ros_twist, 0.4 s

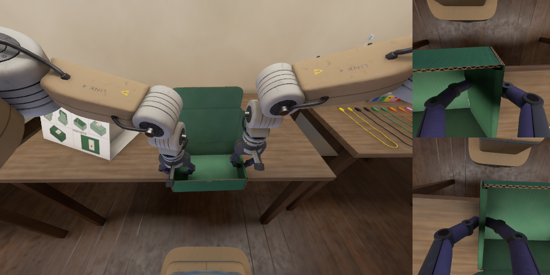R 402 -130 67, 9 1 -100, -3 100 0, 3, tips 0 -9 145, 0 11 145. L 385 99 42, 18 5 -98, -4 100 4, 36, tips 0 28 145, 0 -25 145. Base. Head 0 44. Camera 115 0 485, 72 0 -70, 0 -100 0

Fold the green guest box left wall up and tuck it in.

right_twist: {linear: {x: 0.000, y: -0.001, z: 0.000}, angular: {x: 0.00, y: 0.00, z: 0.00}}
right_gripper: {position: 0.000}
right_thumb: {thumb_x: 0.000, thumb_y: 0.000, thumb_z: 0.000}
right_index: {index_x: 0.000, index_y: 0.000, index_z: 0.000}
left_twist: {linear: {x: 0.001, y: 0.016, z: -0.006}, angular: {x: 0.30, y: 0.01, z: 0.00}}
left_gripper: {position: 0.009}
left_thumb: {thumb_x: 0.000, thumb_y: -0.020, thumb_z: -0.004}
left_index: {index_x: 0.000, index_y: 0.023, index_z: -0.004}
cmd_vel: {linear: {x: 0.000, y: 0.000}, angular: {z: 0.000}}
head: {pan: 0.00, tilt: 0.00}
